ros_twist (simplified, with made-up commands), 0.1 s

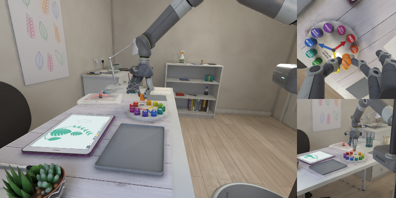R 745 37 101, 5 -1 -100, 96 -26 5, 24, tips 0 -25 175, 30 95 176, 0 23 177, -30 97 176. Base. Camera 323 730 323, 46 -84 -30, -87 -49 3

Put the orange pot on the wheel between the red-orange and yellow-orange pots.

twist: {linear: {x: 0.051, y: -0.077, z: -0.031}, angular: {x: -0.01, y: 0.03, z: -0.03}}
gripper: {position: 0.009}
thumb: {thumb_x: 0.000, thumb_y: 0.000, thumb_z: 0.000}
index: {index_x: 0.000, index_y: 0.000, index_z: 0.000}
middle: {middle_x: 0.000, middle_y: 0.000, middle_z: 0.000}
ring: {ring_x: 0.000, ring_y: 0.000, ring_z: 0.000}
cmd_vel: {linear: {x: 0.000, y: 0.000}, angular: {z: 0.00}}
